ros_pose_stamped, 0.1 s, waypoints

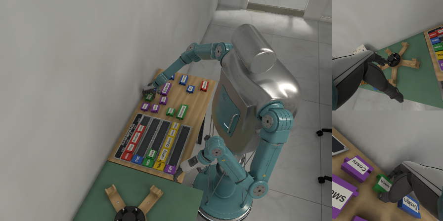R 392 -580 21, 0 1 -100, 81 -59 0, 28, tips 15 16 124, 16 76 125, 7 44 70. L 402 237 323, 0 0 -100, -100 0 0, 96, tips 15 12 123, 21 -106 124, 4 -106 125. Base. Camera 655 804 1450, -18 -64 -75, -96 29 -2
right_pose: {position: {x: 0.3922, y: -0.5800, z: 0.0208}, orientation: {x: -0.890, y: -0.455, z: -0.001, w: 0.002}}
right_gripper: {position: 0.0285}
right_thumb: {thumb_x: 0.0153, thumb_y: 0.0164, thumb_z: 0.1240}
right_index: {index_x: 0.0159, index_y: 0.0760, index_z: 0.1252}
right_middle: {middle_x: 0.0066, middle_y: 0.0439, middle_z: 0.0697}
left_pose: {position: {x: 0.4022, y: 0.2369, z: 0.3225}, orientation: {x: 0.707, y: -0.707, z: 0.000, w: 0.000}}
left_gripper: {position: 0.0960}
left_thumb: {thumb_x: 0.0152, thumb_y: 0.0120, thumb_z: 0.1231}
left_index: {index_x: 0.0212, index_y: -0.1057, index_z: 0.1242}
left_middle: {middle_x: 0.0041, middle_y: -0.1062, middle_z: 0.1253}
base: {forward: 0.0000, left: 0.0000, turn_left: 0.000}

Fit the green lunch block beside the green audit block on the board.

right_pose: {position: {x: 0.3938, y: -0.5682, z: 0.0546}, orientation: {x: -0.890, y: -0.455, z: -0.003, w: 0.003}}
right_gripper: {position: 0.0141}
right_thumb: {thumb_x: 0.0163, thumb_y: 0.0325, thumb_z: 0.1221}
right_index: {index_x: 0.0172, index_y: 0.0603, index_z: 0.1223}
right_middle: {middle_x: 0.0066, middle_y: 0.0439, middle_z: 0.0667}
left_pose: {position: {x: 0.4024, y: 0.2369, z: 0.3226}, orientation: {x: 0.707, y: -0.707, z: 0.000, w: 0.000}}
